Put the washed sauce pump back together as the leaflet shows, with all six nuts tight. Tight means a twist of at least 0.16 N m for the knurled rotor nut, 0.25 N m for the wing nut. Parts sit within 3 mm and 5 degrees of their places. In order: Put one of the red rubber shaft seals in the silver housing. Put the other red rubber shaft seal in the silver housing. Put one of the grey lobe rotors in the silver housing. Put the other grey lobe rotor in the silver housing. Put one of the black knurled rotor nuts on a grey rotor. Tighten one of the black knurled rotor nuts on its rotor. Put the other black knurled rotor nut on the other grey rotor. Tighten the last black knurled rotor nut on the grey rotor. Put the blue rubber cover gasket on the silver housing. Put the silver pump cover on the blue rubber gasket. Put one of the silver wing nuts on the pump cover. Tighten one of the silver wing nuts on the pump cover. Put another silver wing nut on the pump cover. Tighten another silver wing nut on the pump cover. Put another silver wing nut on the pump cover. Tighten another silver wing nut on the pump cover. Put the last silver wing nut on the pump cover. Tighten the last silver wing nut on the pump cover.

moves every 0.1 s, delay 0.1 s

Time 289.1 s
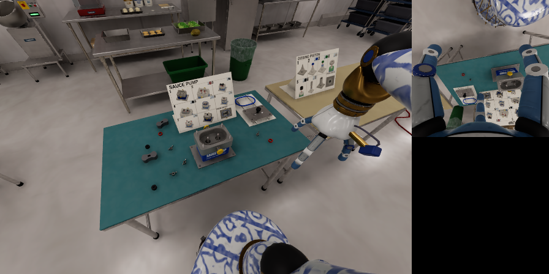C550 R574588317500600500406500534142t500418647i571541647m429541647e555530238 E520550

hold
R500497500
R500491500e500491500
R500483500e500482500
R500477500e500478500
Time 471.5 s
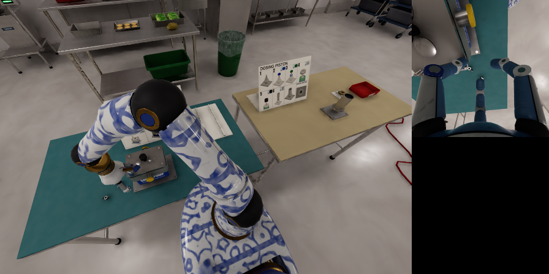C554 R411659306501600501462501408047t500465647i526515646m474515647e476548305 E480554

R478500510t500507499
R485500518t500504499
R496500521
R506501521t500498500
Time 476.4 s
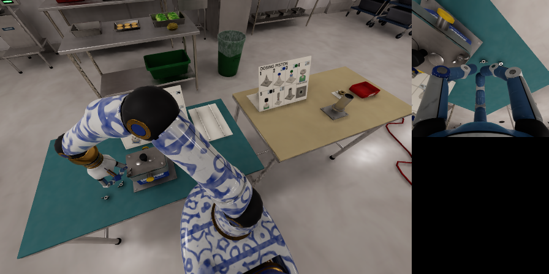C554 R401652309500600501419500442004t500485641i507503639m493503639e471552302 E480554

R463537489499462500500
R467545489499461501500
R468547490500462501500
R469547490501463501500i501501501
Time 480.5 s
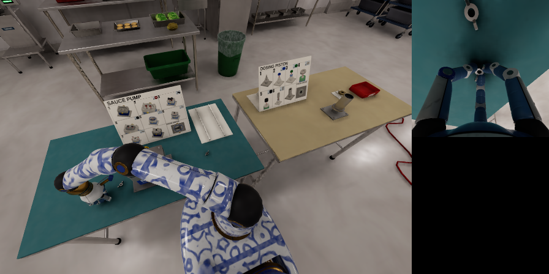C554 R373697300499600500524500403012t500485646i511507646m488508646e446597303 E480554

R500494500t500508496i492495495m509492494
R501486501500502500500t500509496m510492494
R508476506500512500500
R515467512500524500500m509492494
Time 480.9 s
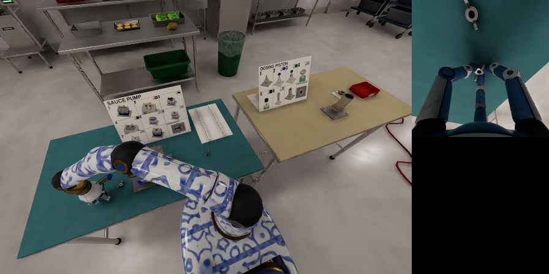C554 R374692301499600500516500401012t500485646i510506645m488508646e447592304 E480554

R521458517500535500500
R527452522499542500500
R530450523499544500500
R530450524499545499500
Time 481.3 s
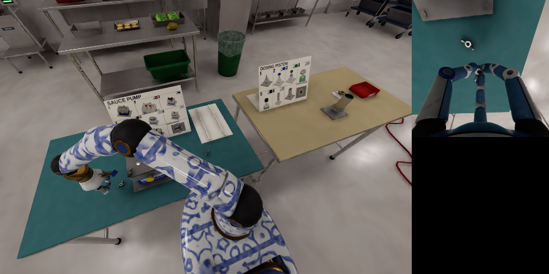C554 R385672309498600500458499409012t500485646i510506645m488507646e458570307 E480554

R530450525499546499500
R532452526500546499500
R537460529499545499500i493496497m509491495
R541471533499545499500
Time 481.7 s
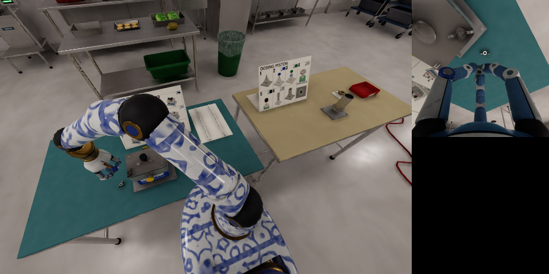C554 R400652321498600500410499457012t500485646i510506646m488507646e472553306 E480554

R545480536499546499500
R547486538499546499500
R549492539500545499500
R549498539500544499500m509490493
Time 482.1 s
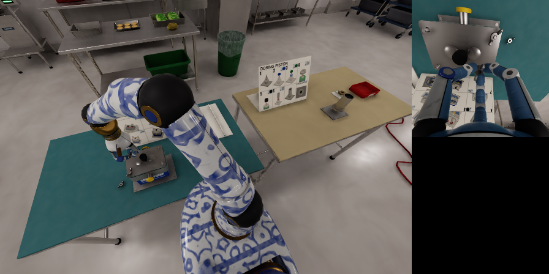C554 R420646338499600500403499526012t500485647i510506646m487507646e484544305 E480554

R546506537500544500500
R541514533500541500500e506498503
R528518522500528499500
R514517511500515499500
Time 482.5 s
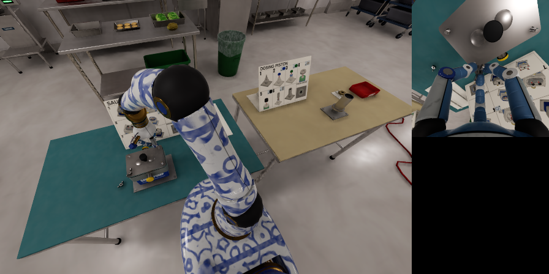C554 R437651351499600500433499575012t500485647i510506646m487506646e488542307 E480554

R505511505
R501503501500501500500i495495497
R500500499
R500500499501500500500
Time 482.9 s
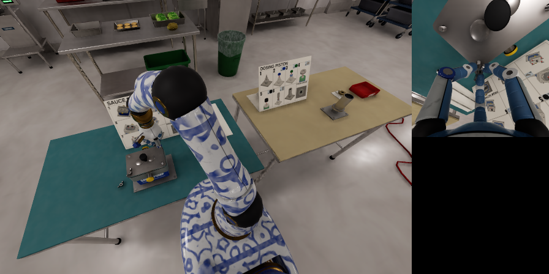C554 R439654353499600500438500578012t500484647i510506646m487506646e488543308 E480554

hold
R500499500
hold
hold
R500502500
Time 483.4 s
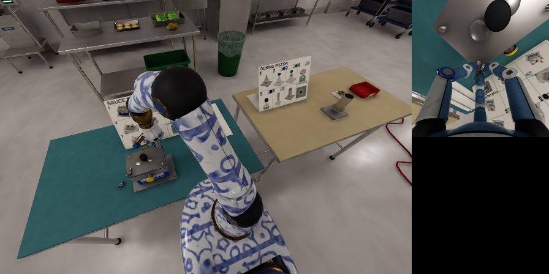C554 R438654353499600501438499578012t500484647i510505646m487506646e488543308 E480554

R501505500499500499500
R501505500
R500505500
R500504499i495496497m509491494
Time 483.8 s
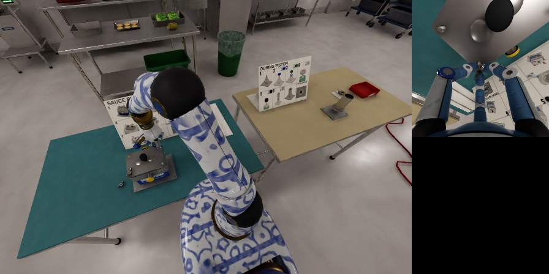C554 R439656353500600500438500578012t500484647i510505646m487506646e486544309 E480554

R500504499
hold
hold
hold
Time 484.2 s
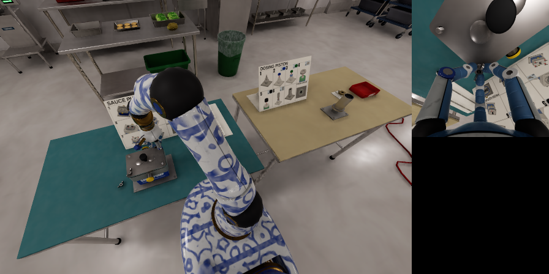C554 R439657352500600500438500578012t500484647i510506646m487506646e486545309 E480554

Rt499510495i496497498
R500500500
R500502500
R500504500
R500505500
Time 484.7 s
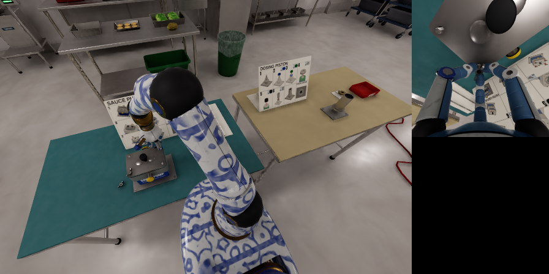C554 R439658353500600500438500578012t500485647i511506646m487507646e486545309 E480554

R500505500
R500503500
hold
hold
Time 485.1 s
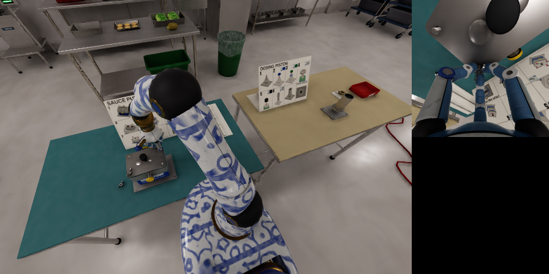C554 R438659353500600500438500578013t500484647i511507647m487508646e485545310 E480554

Rt500505498i498498499m505495497
Rt500501500i500500501m501500500
Rt500499500i501500500m499500500
Rt500498500i502501500m499500500
Rt500498499i502501499m498500499
R501501500t500497500i503501500m497501500
Rt500492500i509505500m491505500
Rt500488500i513507500m485508500
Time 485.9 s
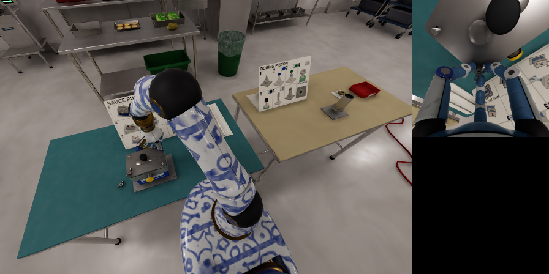C554 R439659353500600500438500578019t500481646i513508646m484509646e485545310 E480554

Rt500491500m489506500
Rt500493500m495503500
Rm500500501
Ri502501501
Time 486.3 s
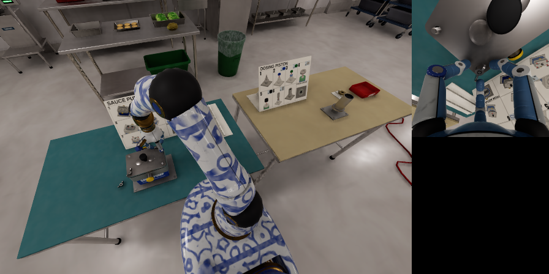C554 R439659353500600500438500578044t500470646i525514646m473515646e485545310 E480554

R497498501t500501500i500500501
R493495503t500506499i494497499m505497498
R488495504t500501500i501500500m501500500
R483497502i502501500m499501500
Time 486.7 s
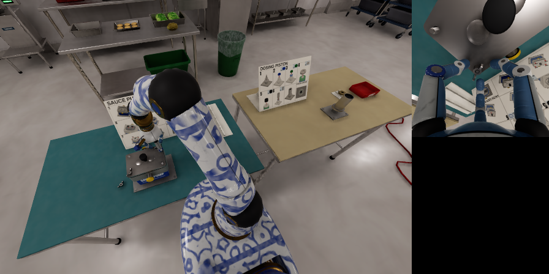C554 R436658353500600500438500578039t500472646i523513646m476514646e484546310 E480554

R482499505
R485501512
R492501518
R501500521t500504499
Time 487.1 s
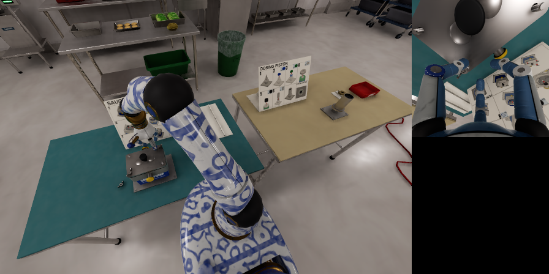C554 R430658357501600499438501578046t500467647i526515646m474515646e480551313 E480554

R510500519
R518500513t500505499
R521500504t500504499
R521500494t500501500
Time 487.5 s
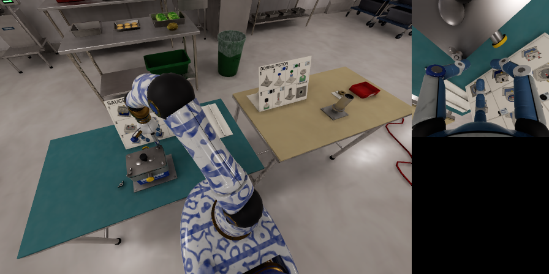C554 R434658364500600500438500578042t500473646i526515646m474515646e483550315 E480554

R516500486t500498501
R508500480t500496502
R498500479t500494502
R489500482t500494502
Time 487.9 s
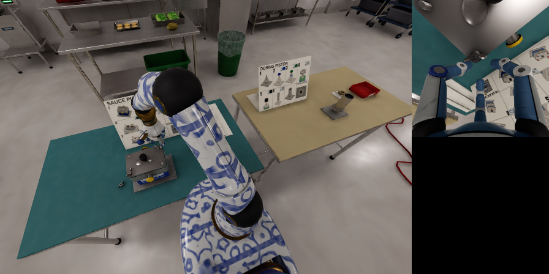C554 R439658357500600500438500578041t500474646i526515646m474515646e486546311 E480554

R483500489
R479500497t500496501
R480500506
R485501515
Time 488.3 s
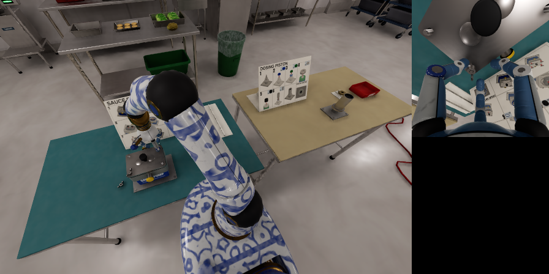C554 R432658354501600500438501578046t500466648i526515646m474515646e481549312 E480554

R494501520t500503499
R503500521t500505498
R512500517t500506498
R520500513t500507498
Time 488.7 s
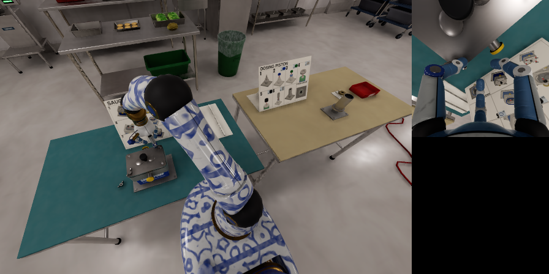C554 R431658362500600499438501578046t500467647i526515646m474515646e481551316 E480554

R522500504
R521500492
R515500484t500498501
R507500480t500496502
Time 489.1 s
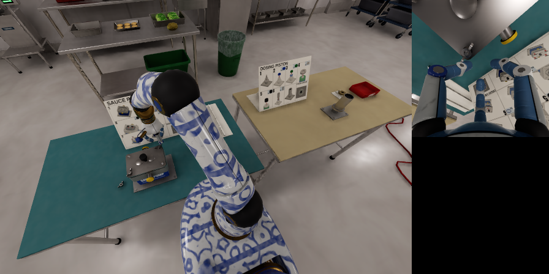C554 R439658361500600500438500578041t500475645i526515646m474515646e486547314 E480554

R496500480t500494502
R487500483
R481500490t500495501
R479500499t500496501
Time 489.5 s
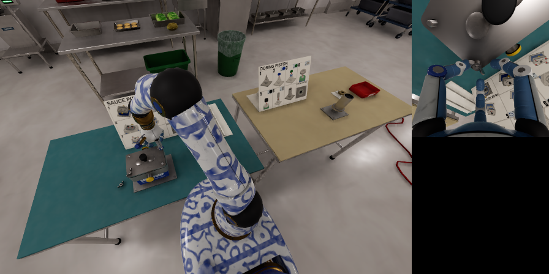C554 R436658354500600500438500578044t500470647i526515646m474515646e484547311 E480554

R481500508
R487500516t500501500
R495501520t500504499
R505500521t500506499
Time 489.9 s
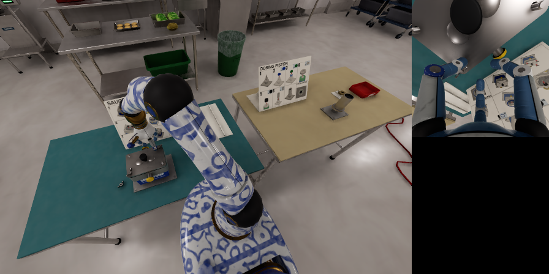C554 R430658358501600499438501578048t500464648i526515646m474515646e480551314 E480554

R513500517
R522500512t500507498
R523500502t500504499
R521500491
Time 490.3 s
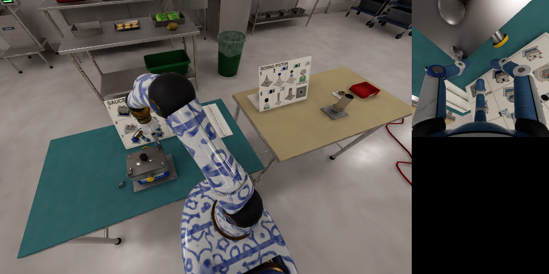C554 R435659363500600500438500579042t500474646i526515646m474515646e484550316 E480554

R514500483t500497501
R505501478t500494501
R495501479t500493502
R487501483t500492502
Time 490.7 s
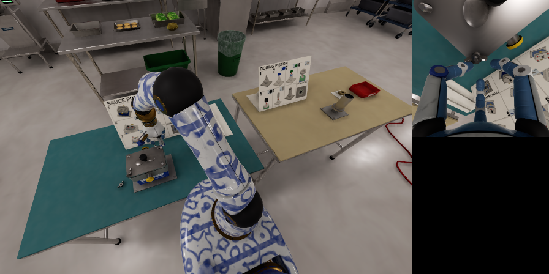C554 R439659357500600500438500578041t500475645i526515646m474515646e485546311 E480554

R483500490t500492502
R484500497
R489500501
R494500502t500503500
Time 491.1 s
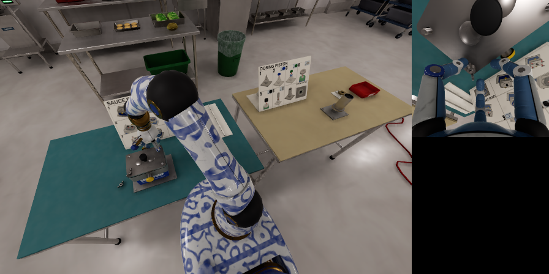C554 R433659354501600500437501578049t500463648i526515646m474515646e482548311 E480554

Rt500506499
Rt500508499
Rt500510498
Rt500511498
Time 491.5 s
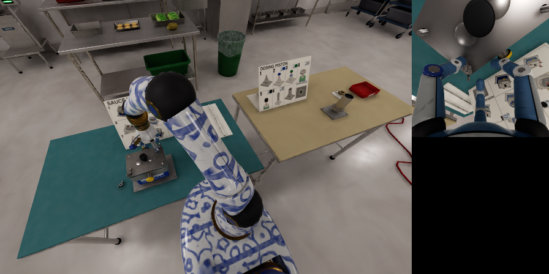C554 R433659354501600499437501578049t500463648i526515646m474515646e482548312 E480554

R496499503t500512497
R494499507t500512497
R493499508t500513497
R494499509t500514496
